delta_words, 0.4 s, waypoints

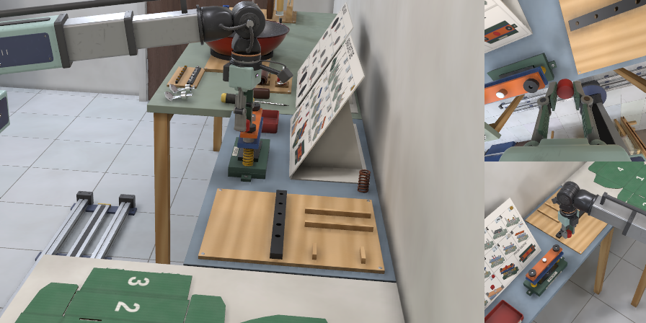R 23 525 1458, 0 100 -1, -34 -1 -94, 28. Camera 1487, 2 39 92, 100 -4 0

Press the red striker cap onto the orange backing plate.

R right 19 up 2 away 118 tipaway 0 close 10
